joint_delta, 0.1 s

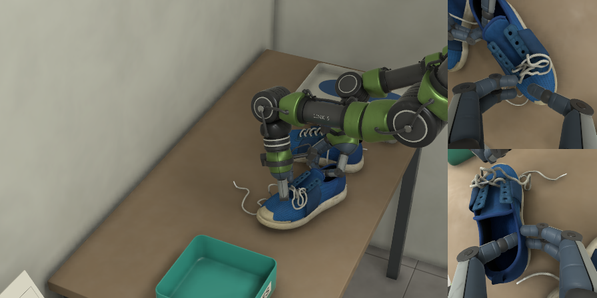R joints -11 8 57 56 -81 12, 486 20 56, 37 55 -75, 83 -56 0, 1, tips 0 -10 128, 12 6 129, -12 11 130. L joints -8 18 63 -15 -99 -62, 520 138 92, -3 -34 -94, -40 87 -30, 14, tips 0 16 129, 12 -15 130, -12 -15 131. Torso joints 822. Base. Camera 23 1438 1213, 37 -72 -59, -89 -45 -1

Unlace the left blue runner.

R504500484501508477499t500517488i500490493m500486491 L491516445507527538501t500500500i500500501m500500500 B500500500
